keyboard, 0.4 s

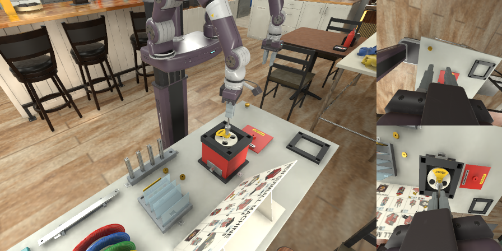R 154 472 632, 0 100 0, 47 0 88, 7. L 435 451 1075, 0 100 0, 72 0 -69, 30. Base. Camera 772, -2 64 77, 100 2 0

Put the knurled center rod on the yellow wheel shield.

R> d1 f1 z15
